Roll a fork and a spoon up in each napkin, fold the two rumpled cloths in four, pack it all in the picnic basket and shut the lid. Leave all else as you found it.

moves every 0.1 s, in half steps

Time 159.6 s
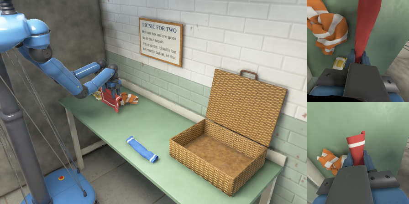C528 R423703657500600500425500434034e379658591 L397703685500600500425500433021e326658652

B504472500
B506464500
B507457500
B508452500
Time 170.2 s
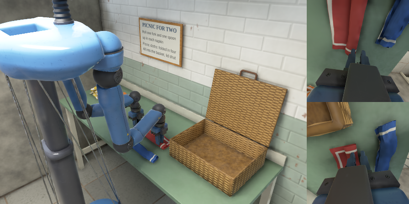C528 R503725542500600500425500434018e459672475 L465725585500600500426500433018e393672552

R506518503 L503518505
R505520505 L503522505
R504522503 L502522502
R502522500 L500520502
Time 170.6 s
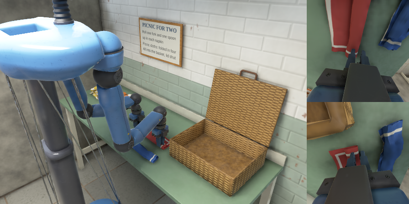C528 R504730543500600500425500434018e460672476 L466730586500600499426500433018e394671553

R500518500 L500518500
R500514500 L500514500
R500510500 L500510500
R500506500 L500506500
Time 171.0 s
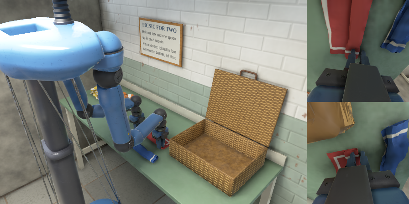C528 R504734543500600500425500434018e460672476 L466733586500600500426500433018e394671553

hold
hold
L500500500
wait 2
R500502500 L500500500
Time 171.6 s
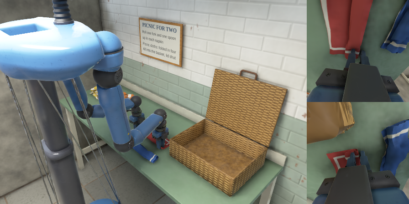C528 R504734543500600500425500434018e460672476 L466734586500600500426500433018e394671553

L500502500
hold
R500500500
R500502500
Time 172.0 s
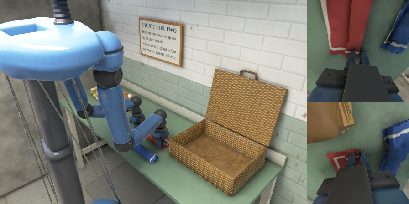C528 R504734543500600500425500434018e460672476 L466734586500600500426500433018e394671553

R500502500500498502495 L500502500502500500495
R500502500 L502502500
R502502502500500500500 L502500502
R504502503 L503500505
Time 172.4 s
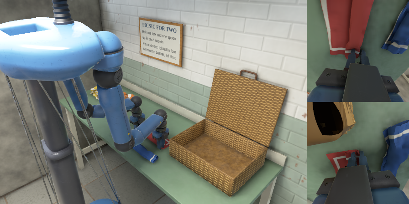C528 R505735543500600500426500433013e460672477 L467734587500600500426500433013e394671553

R504500503500500500496 L504500503
R504500503 L504498503500500500496
R504502503500500500497 L504500503
R504502503 L504502503500500500497
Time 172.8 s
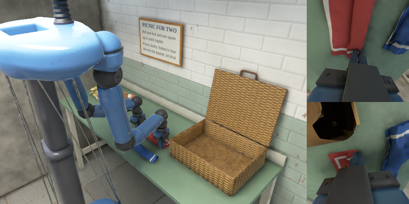C528 R505735544499600500426500433003e461671478 L467735587500600500426500433008e395671553

R502502502500500500497 L504502503
R502502502
L500502502
L500502502500500500497
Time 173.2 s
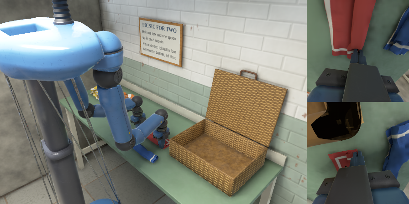C528 R506735544499600500426500433002e461671478 L468735588500600500426500433002e396671554

hold
R500502500500500500505
hold
hold
R500502500500500500505 L498502500500500500505
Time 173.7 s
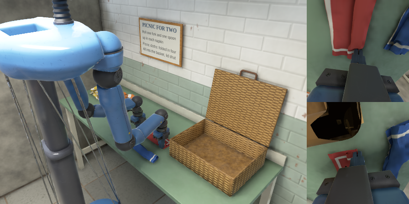C528 R506735544499600500426500433003e461671478 L468735588500600500426500433002e396671554

hold
hold
R502500500 L500500500
R502496500 L500498500498502502500
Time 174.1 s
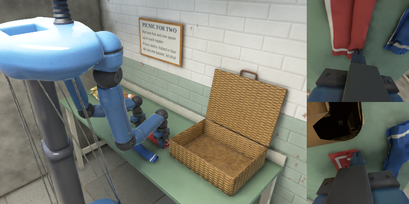C528 R506735544499600500426500433003e461671478 L468734588500600500426500433002e396671554

R504490503 L500494502
R504486503498502498500 L499488504
R506482503 L501486504
R505482505500500500500 L503484505
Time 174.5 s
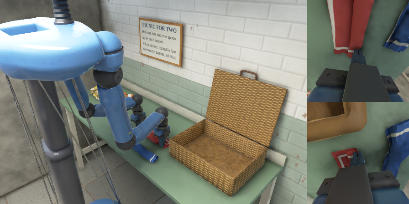C528 R507732545500600500425500434003e462671479 L468732588499600499425499434002e396671554

R507482505 L507484505
R507482507 L509484505
R509484507 L509484507
R511488510 L511486510
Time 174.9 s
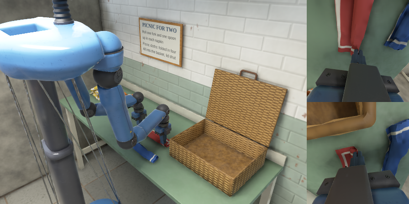C528 R509728547500600500425500433003e463671480 L470728590500600500425499434002e398671555

R513490510 L513490510
R513490510 L512492512
R512490512 L512492512
R512492512 L512492512
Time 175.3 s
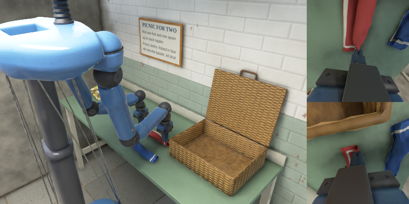C528 R511726549500600500425500433003e465670483 L472727592500600499425499434002e401670557

R512494512 L512492512
R514494512 L514492512
R514494512 L514494512
R514496512 L514496512
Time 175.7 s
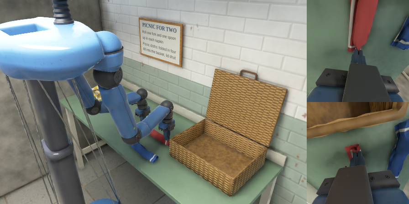C528 R515725552500600500425500434003e468669487 L476725595499600499425499434002e405669559

R514496512 L514496512
R514498512 L512498512
R512500512 L514500512
R512502512 L514502512
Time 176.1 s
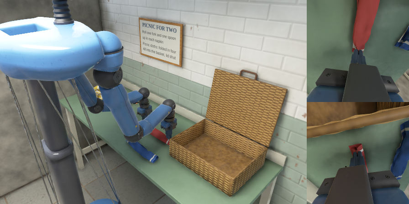C528 R518725555500600500425500433003e470668490 L479725598499600499425499434002e408667561

R512506512 L512506512
R514506512 L512508512
R514506512 L513508510
R513510510 L513508510
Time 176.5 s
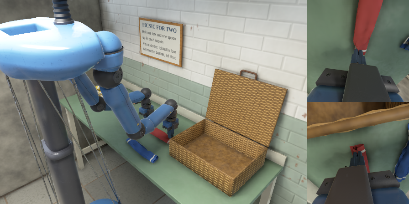C528 R521727557500600500425500433003e473666493 L482727601499600499425499434002e412666563

R511510510 L513508510
R511512510 L511512510
R509514507 L509514509
R509514507 L509514507
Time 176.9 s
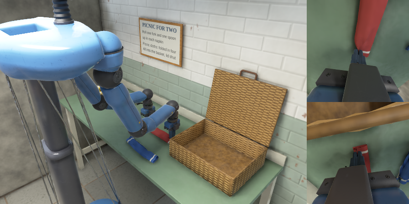C528 R523729559500600500425500433003e475665495 L484730603499600499425499434002e415665565

R509514507 L507514507
R507512505 L507512507
R505508505 L505508505
R504506503 L504506503
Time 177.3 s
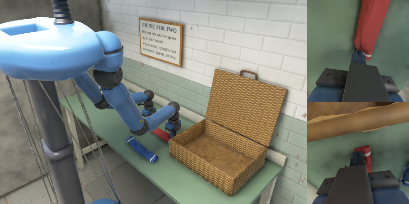C528 R525732561500600500425500433003e477664497 L486732604500600499425499434002e417663566

hold
R500500500
R500500500
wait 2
R500500498500500500518 L500500500500500500518
hold
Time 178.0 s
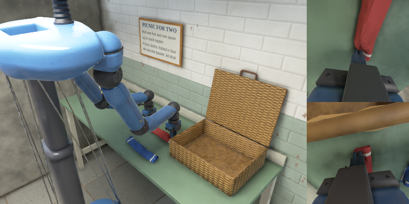C528 R525732561500600500425500433003e477664498 L486733604500600499425499434002e417663566

hold
hold
hold
hold
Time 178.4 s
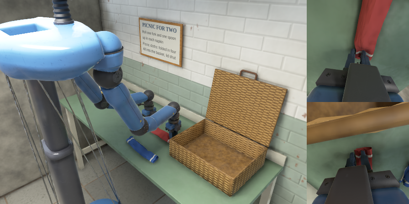C528 R525732561500600500425500434021e477664497 L486733604500600499425499434020e417663566

hold
hold
R500494502 L500496500
R500490502500500500504 L500490500500500500504
R500482502 L498480502
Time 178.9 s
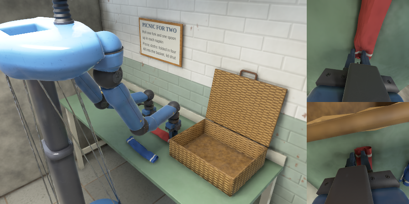C528 R525732561500600500425500433021e477664498 L486732604500600499425499434020e417663566

R498474500500500500510 L498474502500498500510
R498468502500496500500 L497466504500496500500
R497464504500494500510 L497460504502494500509
R495458503500488500500 L495458503502488500500
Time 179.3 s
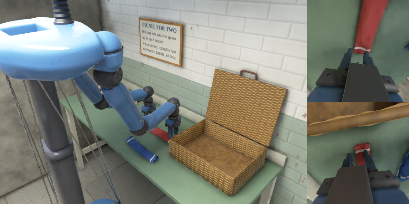C528 R525725562500600500427500432039e477664497 L486725605500600500427500431039e416664566

R493456503500480500510 L493456505500482500510
R493456505500474500500 L491454507500474500500
R491454507500472500509 L491454507500470500508
R491456507500470500500 L493458507500470500500
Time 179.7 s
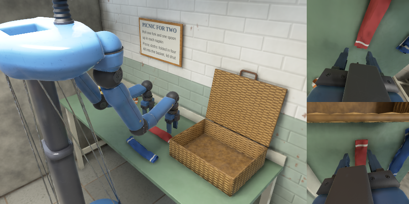C528 R523716562500600500438500421056e476664498 L484716606500600500439500421056e415664566

R493464507498468500504 L493464505500468500505
R495472503498468500500 L493472505500468500500
R498480502500468500500 L495480505500470500500
R500488500500468502500 L499486504500470500500
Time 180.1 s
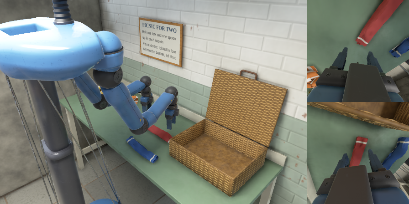C528 R522708564501600500462500407062e476663499 L482708608500600501462501407062e415664567

R500492502500470500504 L500490502500468500504
R500492500500470500500 L498492502500468500500
R500492500500468500500 L497494504500468500500
R502492500500468500500 L499494504500468500500
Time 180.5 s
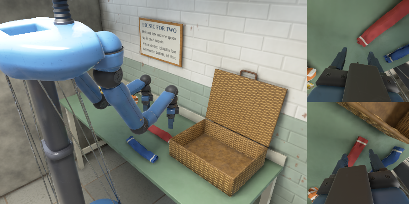C528 R522706564500600500486500401066e477663499 L482706608500600501486501401066e415664567

R502494500500470500504 L499492504500470500504
R502494500500470500500 L498492502500470500500
R500492502500468500500 L498494502500468500500
R500492502500468500500 L497494504498468500500
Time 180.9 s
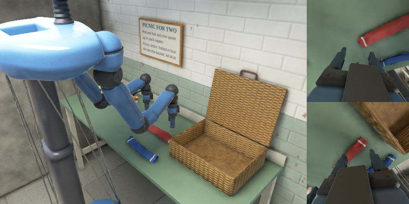C528 R522705564500600500510500401070e477663500 L482705609500600501511501401070e415664568

R500492500500470500504 L497492504498470500504
R500492500500470500500 L498492502500470500500
R500494500500468500500 L498494502500468500500
R500494500500468500500 L499494504500468500500
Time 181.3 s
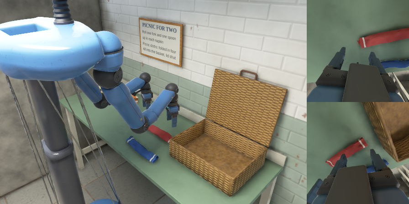C528 R522703564500600500534500406074e477662500 L482704610500600500535500406074e416663568

R502492500500470500504 L499492504500470500504
R502492500500470500500 L497492504500470500500
R500492500500470500500 L498492502500470500500
R500494500500472500500 L498494502500472500500
